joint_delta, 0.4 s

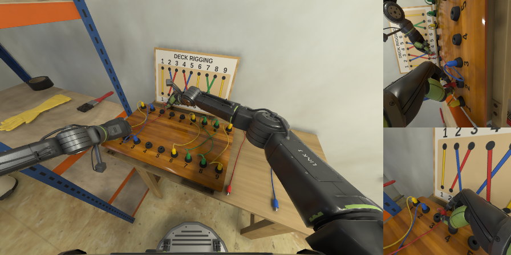R joints 79 3 -84 53 58 -34 79, 678 133 108, 8 67 -74, 100 -7 5, 4, tips 16 34 124, 16 59 125, 7 45 63, -10 43 56, -22 41 51. L joints 77 79 -91 127 33 -42 -1, 488 310 94, 60 41 -69, -54 84 3, 2, tips 19 -35 124, 18 -59 125, 7 -45 63, -10 -43 56, -22 -42 50. Torso joints 413. Base. Head 0 46. Camera 103 2 524, 70 0 -72, 0 -100 0

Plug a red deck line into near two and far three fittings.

R500461503449515499477496t501511497i501491497m500500501r500499500l501499501 L498500498498500503501498t505480492i501521491m500501501r500500500l501501501 B500500500
